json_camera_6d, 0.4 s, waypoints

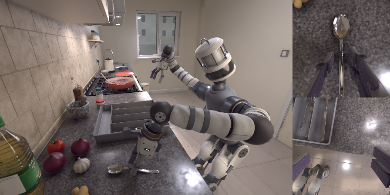R 70 -125 993, -36 91 21, -34 -34 88, 120. L -41 241 475, -37 86 35, 4 -37 93, 31. Camera 1340, -2 -93 -37
{"right": {"position": [0.070, -0.125, 0.993], "rotation": [-0.868, -0.244, -0.432, -0.340, -0.341, 0.876], "gripper": 0.120}, "left": {"position": [-0.041, 0.241, 0.475], "rotation": [-0.929, -0.355, -0.103, 0.037, -0.366, 0.930], "gripper": 0.031}}

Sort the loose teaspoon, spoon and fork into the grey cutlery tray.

{"right": {"position": [0.070, -0.126, 0.993], "rotation": [-0.873, -0.243, -0.424, -0.332, -0.341, 0.879], "gripper": 0.120}, "left": {"position": [-0.042, 0.250, 0.479], "rotation": [-0.931, -0.350, -0.106, 0.032, -0.368, 0.929], "gripper": 0.003}}
